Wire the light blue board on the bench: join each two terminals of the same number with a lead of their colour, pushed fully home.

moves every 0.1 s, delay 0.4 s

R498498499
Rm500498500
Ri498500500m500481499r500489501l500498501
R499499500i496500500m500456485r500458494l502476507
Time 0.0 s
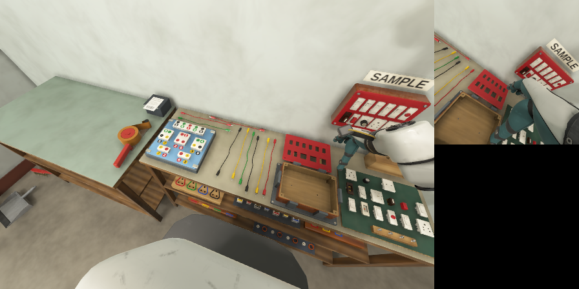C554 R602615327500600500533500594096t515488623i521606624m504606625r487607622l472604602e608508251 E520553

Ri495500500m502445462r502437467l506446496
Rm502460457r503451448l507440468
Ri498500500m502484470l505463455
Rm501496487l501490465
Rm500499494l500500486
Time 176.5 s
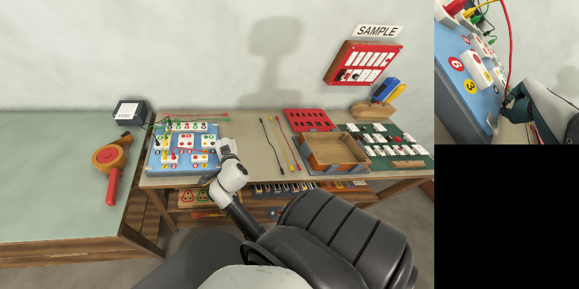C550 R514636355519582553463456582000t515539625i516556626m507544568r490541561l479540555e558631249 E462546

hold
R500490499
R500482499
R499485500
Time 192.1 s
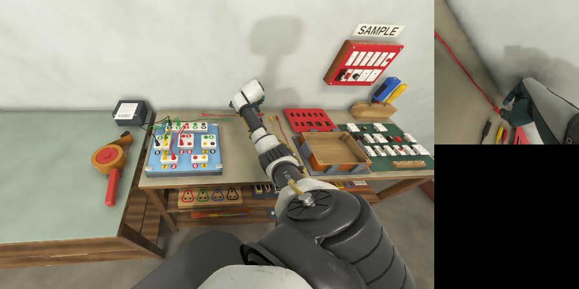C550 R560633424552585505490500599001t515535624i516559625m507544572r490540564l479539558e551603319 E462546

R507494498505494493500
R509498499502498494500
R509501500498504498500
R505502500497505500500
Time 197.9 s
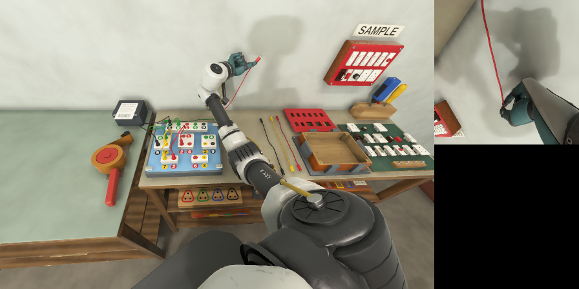C550 R539572421592477532479539590000t515537624i516555625m506544568r490541560l479541555e526603321 E462546

R536493444493506495500t500504499
R535493444493506495500i500496499m500500499
R533494444492505496500i501496499r500500499l500500499
R521505448491501497500t501505499i501495498m500500498r500501499
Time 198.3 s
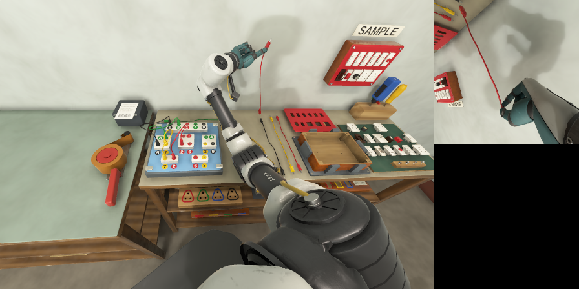C550 R545557405587462531491551585000t515537624i516555625m506544568r490541560l479541555e533607318 E462546

R507519454489495497500r500501498
R488534475488488498500l500500499
R474542496487481499500
R465544510487477500500t500504499i500496499
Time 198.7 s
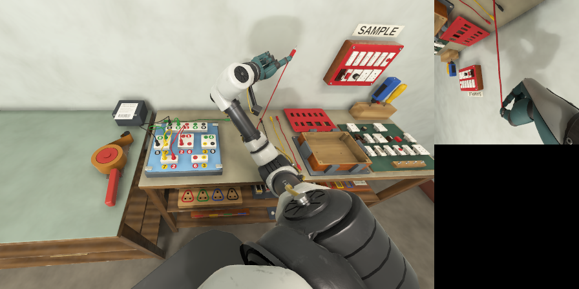C550 R559555383586459530501561580000t515538624i516555625m506544568r490541560l479541555e555609312 E462546

R463541514488475500500
R463538515489474501500t500505499i501495499
R464537514489474501500m500501499
R463536515489474502500i501494498
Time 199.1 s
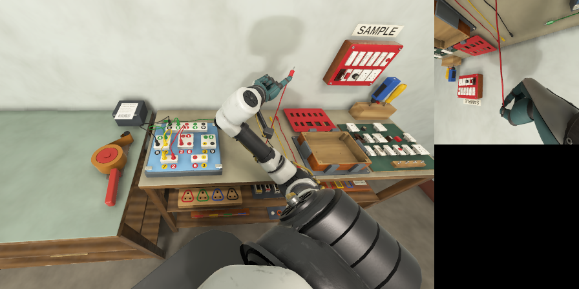C550 R556567373578463550492573568000t515538624i516555625m506544566r490542558l478541553e566614302 E462546

R463535516488474503500
R463533517487474504500t501506498
R465531517486475506500
R467528516484478509500
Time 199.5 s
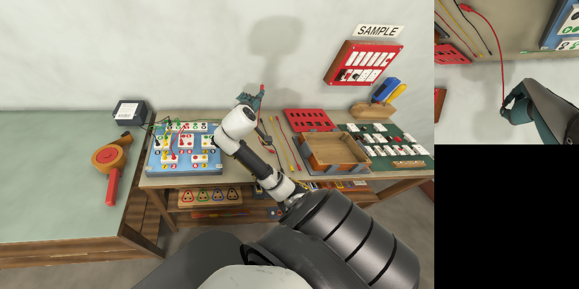C550 R540584380554474580470583548000t515538624i516555625m507544566r490542558l478541553e567619292 E462546

R469525515482480511500
R472521514480484513500
R475518514478488515500
R477516512477491516500
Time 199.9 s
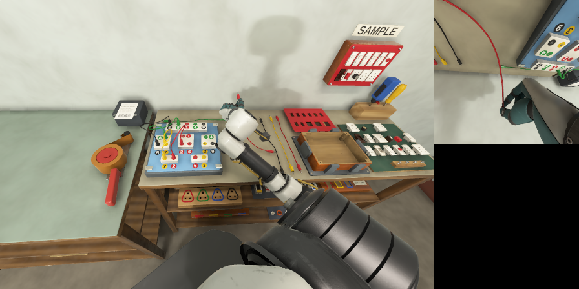C550 R524599388523492597453586518000t515538624i516554625m507545565r490542558l478541553e573616292 E462546

R479515511477493516500
R481513511476496515500
R484511511476498515500
R485511510475499514500
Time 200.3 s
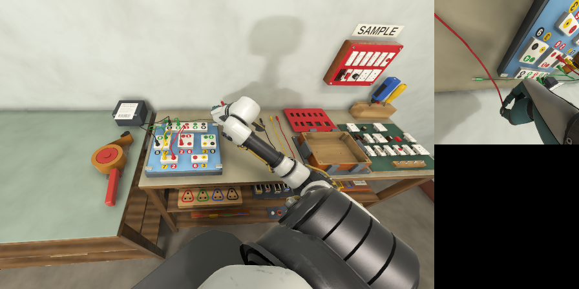C550 R511611394499520598438577483000t515538624i516554625m507545565r490542558l478541553e577608300 E462546

R486512509475499513500
R487514508475500512500t501505499
R489518507474501511500t500504499i500496499m500499501r500500501
R492522506475502510500m500499502l501500501
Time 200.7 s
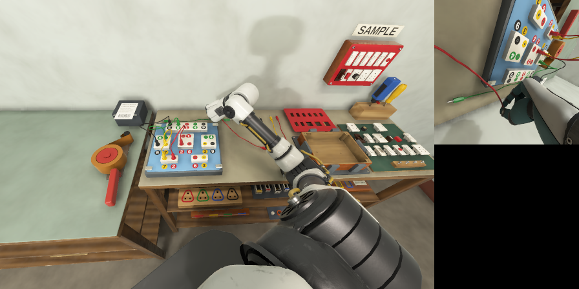C550 R503618398485550585425551457000t515538624i516554625m507545565r490542558l478541553e571605309 E462546

R494525505478502508500r500499502
R497523502486501504500i501496499
R498517500
R500509499
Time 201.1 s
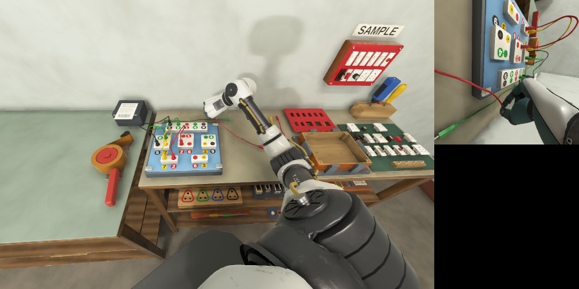C550 R497626401474574562419518444000t515538624i516555625m507544566r490542558l478541553e559603317 E462546

hold
R501500498
hold
Rm500500501l500500501
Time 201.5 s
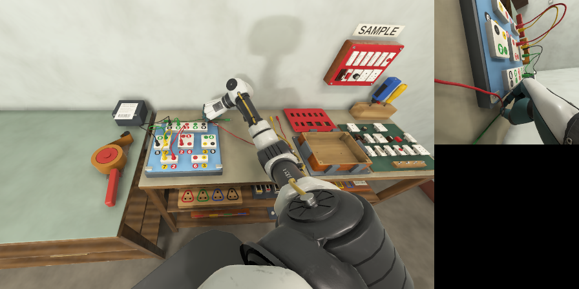C550 R495636402469584545418500443000t515538624i516555626m507544567r490541560l479540554e550601321 E462546

Rt500502499i500498499m500500502r500500502l500500502
Rt500498500i499503500m500500505
Rt500495500i499507500m500500503r500500502l500500502
Rt500495500i499507500m500500502r500500502
Ri499507500m500500502l500500502
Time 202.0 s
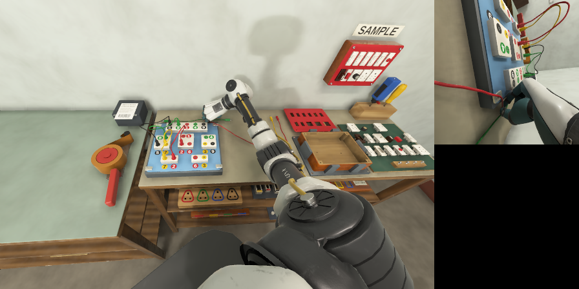C550 R495637403469584545418500443000t515538624i517554626m507544567r490541560l479540554e550601321 E462546

Ri499507501r500500502
Ri499507501m500500502
R499498497i499507501r500500502l500499501
R497493499r500499501
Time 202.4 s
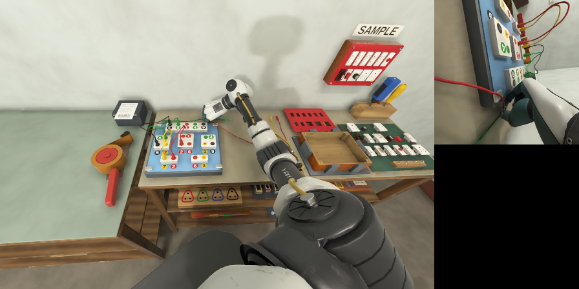C550 R495637403469584545417500443001t515534624i516557625m507544571r490541563l478540557e549601321 E462546

R496487501r500499501
R495478505i500502500l501499501
R494474508i500497500
R496482505
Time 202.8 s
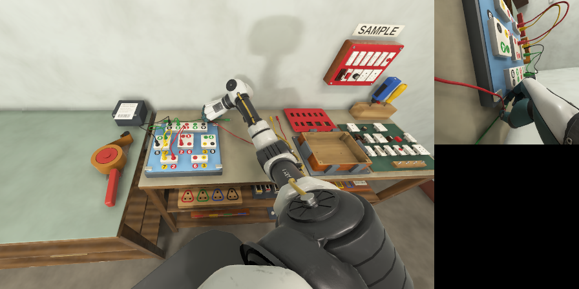C550 R495637403469584545417500443005t515532624i515561625m507544574r490541565l478540558e549601321 E462546

R498492501i500497500
hold
hold
hold
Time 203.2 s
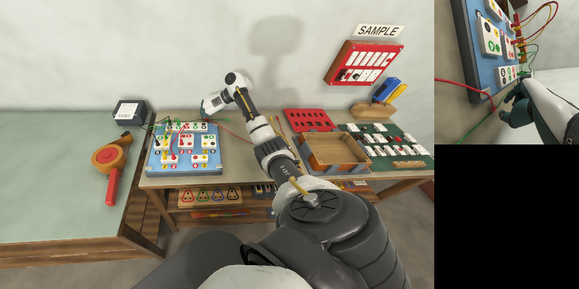C550 R493630405469583545418500443007t515532624i515564626m507544574r490540566l479539560e547598324 E462546

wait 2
R503505499498500505500
R505511499495501510500
R507514499494501512500
R506513499495501512500
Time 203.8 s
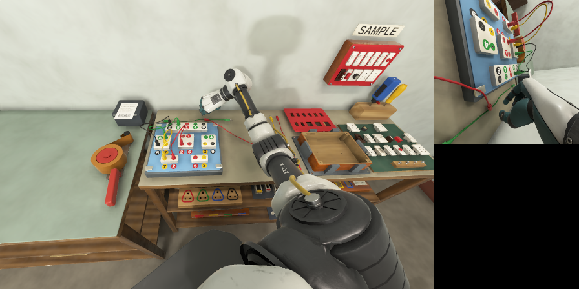C550 R493628406469584546418500443006t515532624i515562626m507544574r490540566l479539560e546598324 E462546

R505512496497500507500
R502509494
R500505494500500500500
R500502496
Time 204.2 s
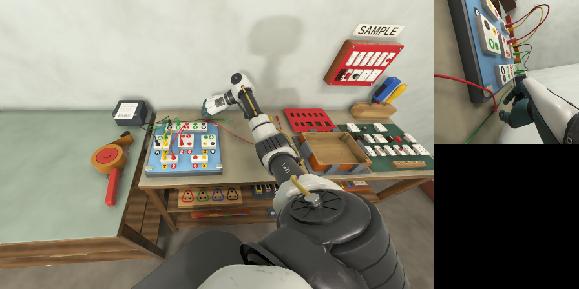C550 R495634406459582540418486445006t515532624i515562626m507544574r490540566l479539560e548597324 E462546

R500500497
hold
hold
Rt501505500i501495500
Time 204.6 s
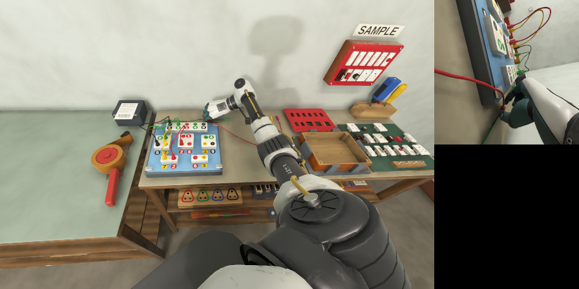C550 R495638404455580539419481445006t515532624i515562626m507544574r490540566l479539560e549597324 E462546

hold
Rt500505500i501494500
Rt500505500i501494500
Rt500504500i501494500
Rt500502499i500497499
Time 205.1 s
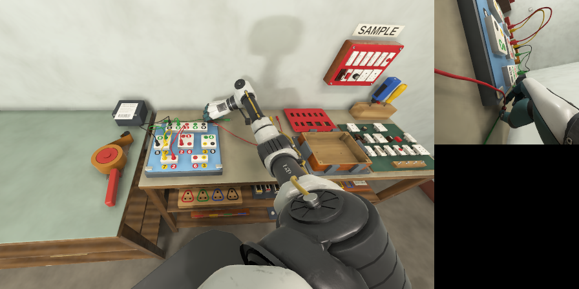C550 R495638404455581539419481445004t515533624i516561626m507544574r490540566l479539560e550598324 E462546

Rt501507498i501492497m500500498r500500498l500501498
Rt501508498m500500497r500500497l500500497
R500497498i501492498m500500497
R500494498m500500497r500500497l500500498
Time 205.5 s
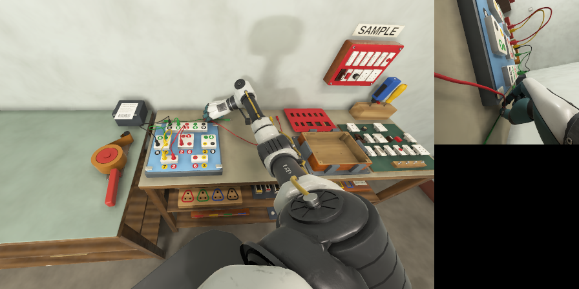C550 R495638404455581539419481445000t515537625i517555627m507544574r490540566l479539560e550598324 E462546

R500491498m500500497l500501498
R500486498m500500497r499501498
R501484498t500508498r499501498l500501498
R501487499
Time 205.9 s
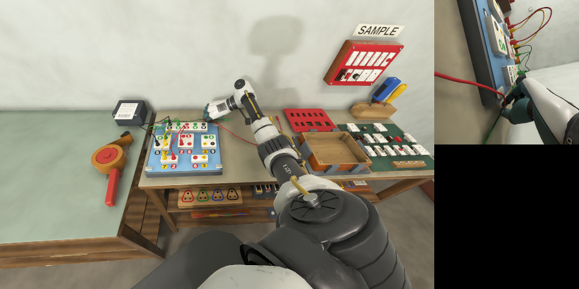C550 R495638404455581539419481445000t515538625i516554626m507544571r491540563l479539557e550598324 E462546

hold
hold
hold
R500490492498501503500t501510497i501490497m500500499r500501499
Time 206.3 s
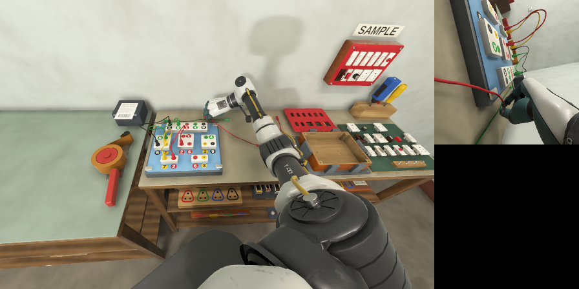C550 R495634404455581539419481445000t515537625i516554626m507544568r490541561l478540555e551597324 E462546

R501481485494503505500
R502474479488507508500i502490497m500500498r500501499l500500499
R502471475482510510500r500501499
R502472470477511507500
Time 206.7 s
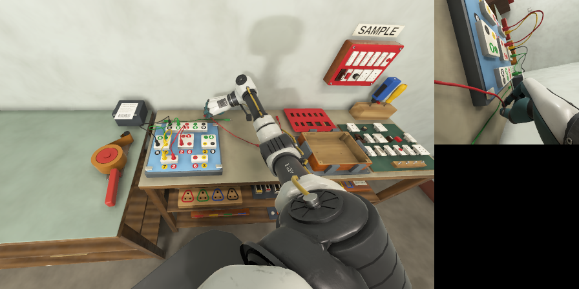C550 R496633404455581539419481445000t515538625i516554626m507544568r490541560l478540554e551597324 E462546

R501475466474510502500
R499479462474509496500
R498483460475507491500
R498486458476506487500
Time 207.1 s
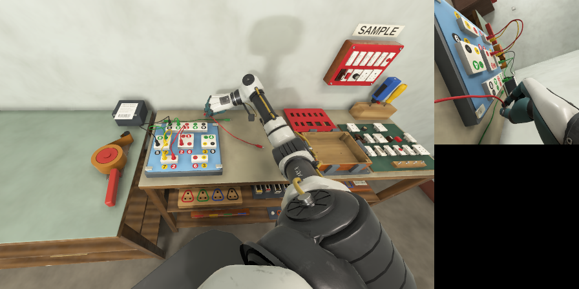C550 R496624397450581530417465457000t514538625i517553626m507544566r490542559l478540553e563597320 E462546

R498489458476506485500
R497489457476506483500
R495488458477506483500
R488485458478507484500
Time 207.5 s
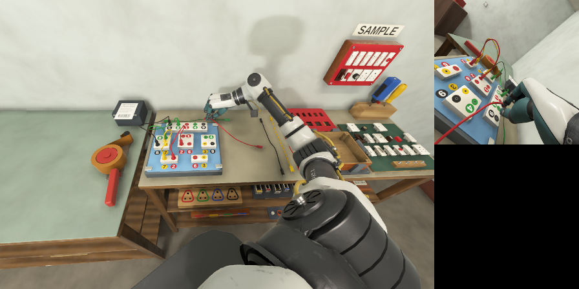C550 R496616381457590505411458483000t514538625i517553626m507544565r490542559l478540553e576592316 E462546

R481487460480508486500
R478500465483508489500
R478513471486507491500
R482519477491504495500
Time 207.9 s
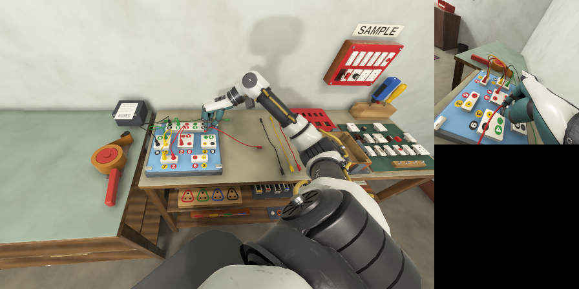C550 R496612362478595476402478503000t514538625i517553626m507544565r490542559l478540553e579590315 E462546

R488516483496502498500t501508498i500493498m500500501
R495508490m500500502r500499501l501500501
R498502496
Ri501493498r500499501
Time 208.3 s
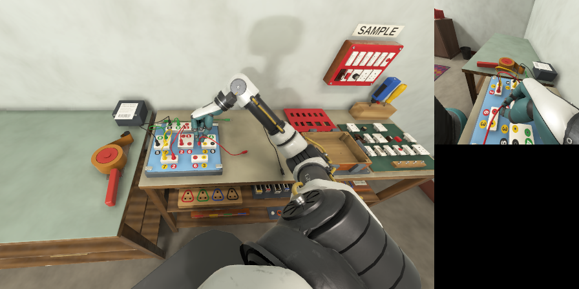C550 R488612347490589455401497517000t514538625i517553626m507544565r490542559l478540553e570600314 E462546

hold
hold
hold
R499501499496500496500
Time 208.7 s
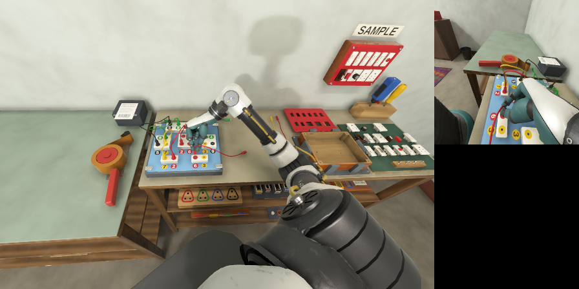C550 R485617343491587452402500519000t514537625i516553626m507544567r490541559l479540554e567605311 E462546

R498504499493500493500
R497505499494500495500
R499504499
R500504498
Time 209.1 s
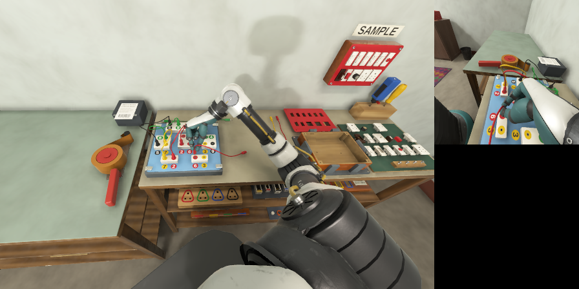C550 R485617343491587452402500518000t514537625i516553626m507544567r490541560l479540554e567605311 E462546

R501504498
hold
hold
R499499499
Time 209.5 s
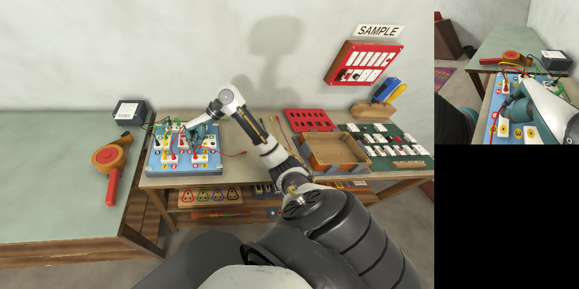C550 R485619343496584446402507518000t514537625i516553626m507544567r490541560l479540554e560608311 E462546

hold
R500500499
R500503499
R500507499
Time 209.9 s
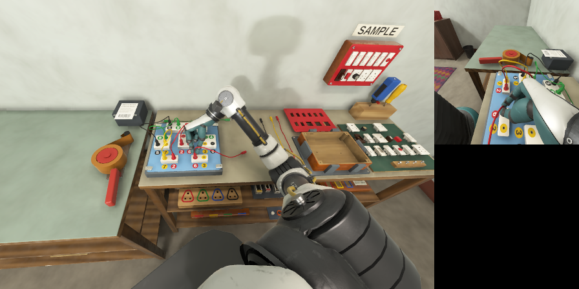C550 R485620343496584446402507518000t514537625i516553626m507544567r490541560l479540554e560609311 E462546

R499507500
R499506500t501510497i501492497
R500506500
R500507500t501511497i502491497m500500499r500501499
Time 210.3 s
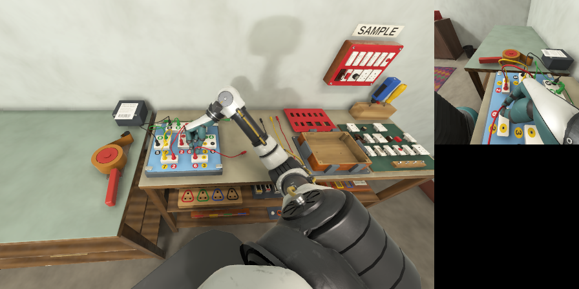C550 R485621343496584446402507518000t514537625i516553626m507544567r490541560l479540554e560609311 E462546

R500508500t500512497i502490497l500501499
R501509501500500499500m500501498r500501498
R501508501t499512496
R501509501l500500499
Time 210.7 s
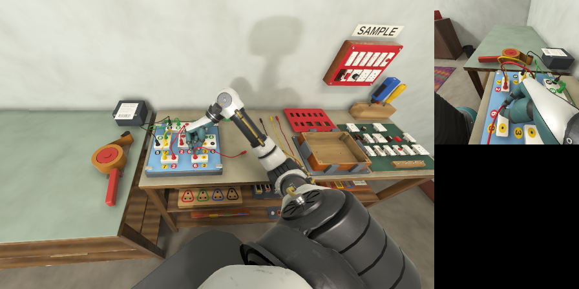C550 R485623344496584446402507518000t516537625i516553626m507544567r490541560l479540554e559610311 E462546

R501509501
hold
hold
R501506500
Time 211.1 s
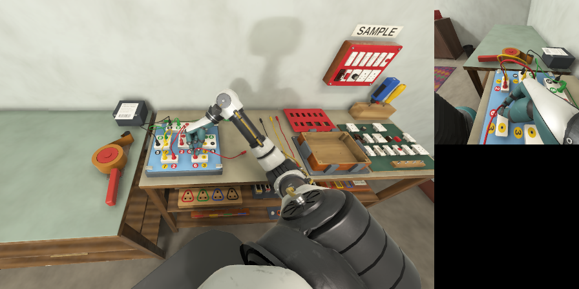C550 R485624344496584446402507518000t518536626i518552626m507545565r490542558l478541553e558611311 E462546

R500503499
R500500499
R500498499
R499498499
R499497500m500500499
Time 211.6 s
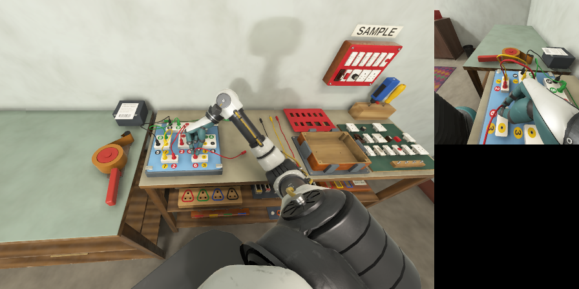C550 R485624344496584446402507518000t518536626i518551626m507545565r490542558l478541552e558611311 E462546

Rt499509497i500496498m500499501r500499501l501500501
Rt499502498i499504499m500499505r500500502l501499504
Rt499497499i498509500m500498508r500498506l500499503
Rt499497499i499510499m500500507r500500504l500499506
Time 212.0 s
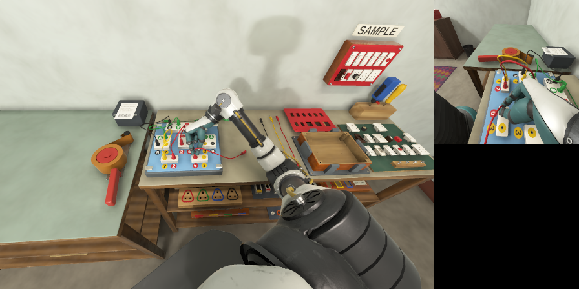C550 R485623343497584446402508518000t517536626i517551626m507545565r490542558l478541552e558610310 E462546

Rt499497499i499508500r500500504
Rt499499500i499503500r500500502l501499503
Rr500500502
R500497499r500499501
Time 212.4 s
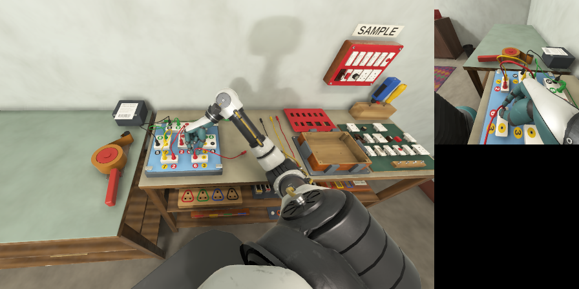C550 R484623344497584446402508518001t516534625i516557625m507543571r490541562l478540556e558610310 E462546

R501490503r500499501
R501480507501500500500
R504469510505502497500r500500501
R507463510510504493500
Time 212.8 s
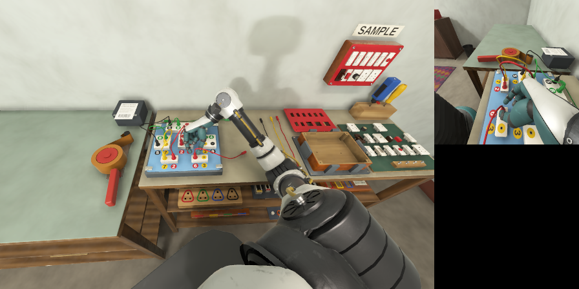C550 R484623344497584446402508518006t515532625i515562625m507544574r490541565l479539560e558610310 E462546

R511461506516506489500
R514464501520508487500
R518470499523509488500
R520477500524509490500
